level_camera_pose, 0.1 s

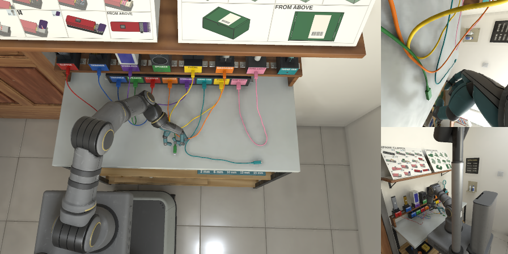R -62 1108 261, -1 71 -70, 100 0 -2, 14, tips 14 21 91, 14 59 92, 6 36 62. Base. Camera 1145, 0 96 29, 100 0 0
R484777315499571430600500498014t500500500i500500500m500500500 B500500500

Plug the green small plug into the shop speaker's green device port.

R484783314499571430600500498014i500501500
